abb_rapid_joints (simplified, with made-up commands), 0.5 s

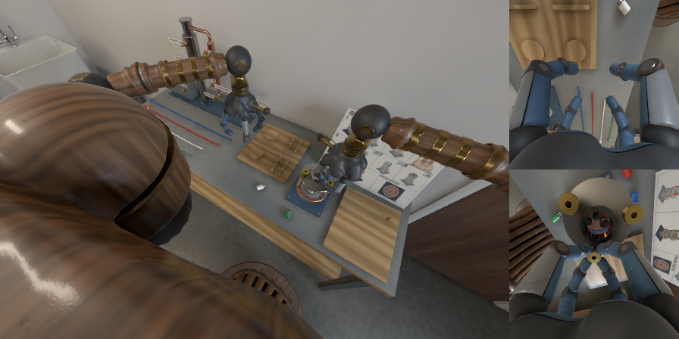R joints 23 87 -94 115 85 -88 155, 537 40 1025, 0 0 -100, 47 -88 0, 22, tips 0 -20 179, 20 0 179, 1 21 179, -21 0 179. L joints 82 84 -89 121 86 -94 89, 534 448 1049, 0 0 -100, -64 -76 0, 84, tips 0 52 179, 52 0 179, 0 -52 179, -52 0 179. Torso joints 376. Camera 94 47 1609, 45 35 -82, 61 -79 0
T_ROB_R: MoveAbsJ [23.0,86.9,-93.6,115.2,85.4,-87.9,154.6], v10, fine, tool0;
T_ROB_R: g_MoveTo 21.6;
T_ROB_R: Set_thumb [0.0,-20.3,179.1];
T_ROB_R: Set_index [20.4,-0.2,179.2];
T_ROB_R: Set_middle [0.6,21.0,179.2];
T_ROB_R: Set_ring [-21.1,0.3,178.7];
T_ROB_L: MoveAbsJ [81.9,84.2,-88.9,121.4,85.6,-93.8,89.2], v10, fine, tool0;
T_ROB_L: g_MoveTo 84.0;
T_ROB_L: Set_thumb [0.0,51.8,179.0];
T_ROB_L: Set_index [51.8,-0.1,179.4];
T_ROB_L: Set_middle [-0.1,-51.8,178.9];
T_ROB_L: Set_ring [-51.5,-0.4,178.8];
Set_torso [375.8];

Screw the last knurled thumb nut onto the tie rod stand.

T_ROB_R: MoveAbsJ [23.0,86.3,-93.0,115.1,85.1,-89.0,170.0], v10, fine, tool0;
T_ROB_R: g_MoveTo 6.7;
T_ROB_R: Set_thumb [0.0,-10.8,173.7];
T_ROB_R: Set_index [8.4,1.3,173.2];
T_ROB_R: Set_middle [-0.7,7.5,172.2];
T_ROB_R: Set_ring [-10.6,0.3,173.2];
T_ROB_L: MoveAbsJ [81.9,84.1,-89.0,121.5,85.4,-93.8,89.2], v10, fine, tool0;
T_ROB_L: g_MoveTo 84.3;
T_ROB_L: Set_index [51.9,-0.2,179.4];
T_ROB_L: Set_middle [-0.1,-52.4,178.7];
T_ROB_L: Set_ring [-51.6,-0.4,178.8];
Set_torso [376.6];
